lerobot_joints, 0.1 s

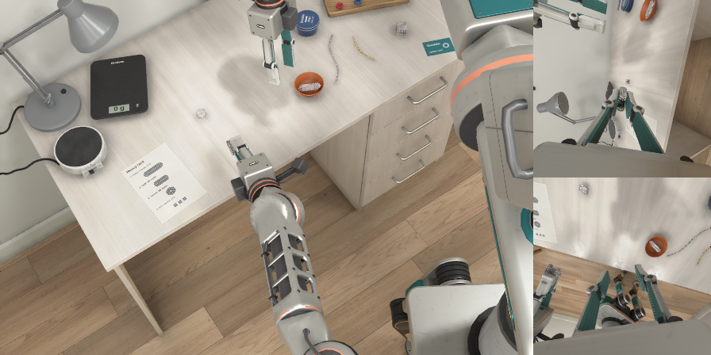R joints -38 98 51 94 140 -107 73, 493 -570 189, -7 19 -98, -50 -85 -13, 56. L joints 90 -17 -101 61 -144 19 -52, 591 -390 152, 31 -85 -43, -14 40 -90, 15. Torso joints 169. Camera 469 386 1372, 5 -50 -87, -100 2 -6
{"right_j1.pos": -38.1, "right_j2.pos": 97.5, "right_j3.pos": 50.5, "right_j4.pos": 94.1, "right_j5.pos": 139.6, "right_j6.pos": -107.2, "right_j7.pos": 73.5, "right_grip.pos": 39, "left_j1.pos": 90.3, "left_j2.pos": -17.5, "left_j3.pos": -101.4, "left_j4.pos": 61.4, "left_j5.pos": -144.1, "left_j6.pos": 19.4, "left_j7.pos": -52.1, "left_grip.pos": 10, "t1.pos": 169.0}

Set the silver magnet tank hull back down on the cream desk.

{"right_j1.pos": -42.1, "right_j2.pos": 104.1, "right_j3.pos": 52.4, "right_j4.pos": 90.3, "right_j5.pos": 145.8, "right_j6.pos": -104.6, "right_j7.pos": 84.3, "right_grip.pos": 39, "left_j1.pos": 90.4, "left_j2.pos": -17.5, "left_j3.pos": -101.5, "left_j4.pos": 61.4, "left_j5.pos": -143.8, "left_j6.pos": 19.4, "left_j7.pos": -52.1, "left_grip.pos": 0, "t1.pos": 169.1}
